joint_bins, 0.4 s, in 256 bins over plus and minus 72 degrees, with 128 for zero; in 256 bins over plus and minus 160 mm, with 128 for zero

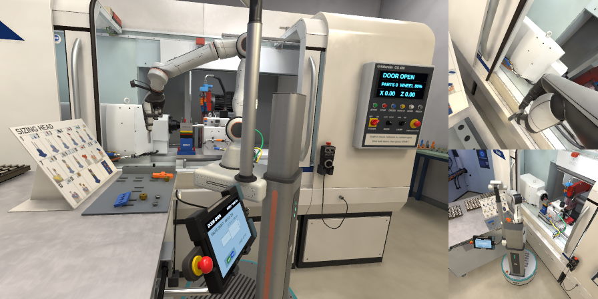R joints -27 -10 123 -56 60 62, 519 128 1144, 1 2 -100, 87 -50 0, 0, tips 22 52 177, 23 82 178, 9 64 89, -14 61 79, -31 59 72. Torso joints 582. Base. Camera -393 911 1273, 49 -85 -20, -86 -51 4

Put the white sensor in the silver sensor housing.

155 127 120 134 128 111 0 128 128 128 128 128 128 128 128 128 128 128 128 128 128 128 128 128 128 128
